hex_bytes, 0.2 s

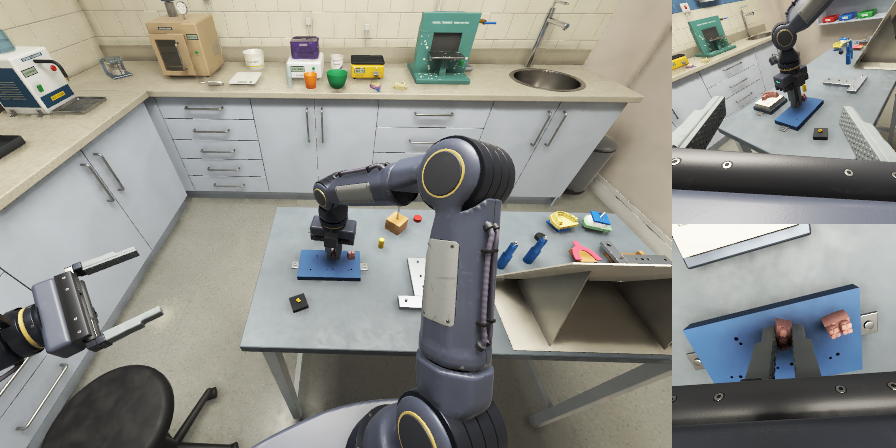R -5 611 497, 0 100 0, 98 0 -19, 15. L -321 395 261, 79 7 61, 57 29 -77, 110. Base. Camera 643, 0 70 71, 100 0 0

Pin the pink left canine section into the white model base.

802801767800800800FFF800800800800800800000800800800
